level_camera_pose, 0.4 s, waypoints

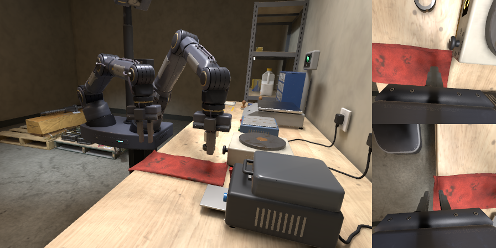R -134 258 710, 6 100 -6, 96 -7 -25, 24. L 87 258 625, 0 100 0, 95 0 -30, 0. Camera 321, 1 27 96, 100 -3 0
R467564428506600494596493475024 L522565406500600500595500470000

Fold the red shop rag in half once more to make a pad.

R460562430504600495599495486024 L516564405500600500595500470016
